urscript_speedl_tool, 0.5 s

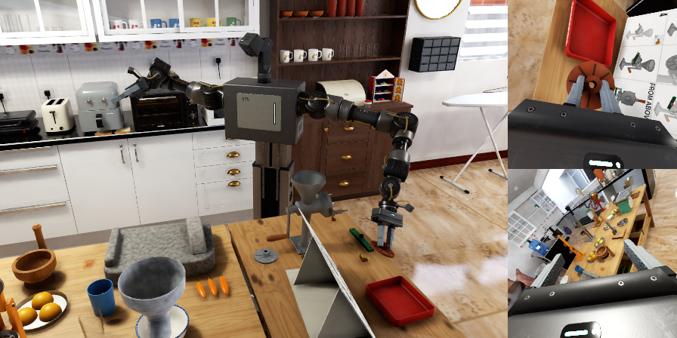R -584 372 1622, -55 21 -81, -70 41 58, 110. L 461 802 1128, -20 74 -64, -87 -43 -23, 30. Base. Camera 926, 0 41 91, 100 1 0

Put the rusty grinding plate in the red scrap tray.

speedl(in_tool([0.000, 0.000, 0.000, 0.00, 0.00, 0.00]), a=5) # right
rq_move(0) # right
speedl(in_tool([0.142, 0.046, 0.137, 0.54, 0.00, 0.38]), a=5) # left
rq_move(255) # left
set_base([0.000, 0.000, 0.000])
